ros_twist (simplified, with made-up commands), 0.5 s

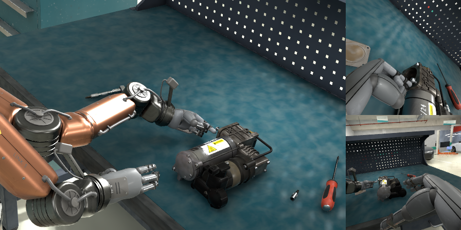R 503 -84 177, -4 86 -51, 97 16 18, 81, tips 13 -10 103, 18 89 104, 3 90 105, -11 90 102. L 674 258 66, 89 -42 -18, -30 -83 47, 0, tips 18 -37 68, 15 -38 104, 5 -37 62, -9 -34 55. Camera 592 -946 874, -1 84 -54, 99 8 9

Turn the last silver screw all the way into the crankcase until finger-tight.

right_twist: {linear: {x: 0.000, y: 0.000, z: 0.000}, angular: {x: 0.00, y: 0.00, z: 0.00}}
right_gripper: {position: 0.081}
right_thumb: {thumb_x: 0.000, thumb_y: 0.000, thumb_z: 0.000}
right_index: {index_x: 0.000, index_y: 0.000, index_z: 0.000}
right_middle: {middle_x: 0.000, middle_y: 0.000, middle_z: 0.000}
right_ring: {ring_x: 0.000, ring_y: 0.000, ring_z: 0.000}
left_twist: {linear: {x: 0.020, y: 0.018, z: 0.009}, angular: {x: 0.00, y: 0.00, z: 0.00}}
left_gripper: {position: 0.000}
left_thumb: {thumb_x: 0.000, thumb_y: 0.000, thumb_z: 0.000}
left_index: {index_x: 0.001, index_y: -0.006, index_z: 0.002}
left_middle: {middle_x: 0.000, middle_y: 0.000, middle_z: 0.000}
left_ring: {ring_x: 0.000, ring_y: 0.000, ring_z: 0.000}
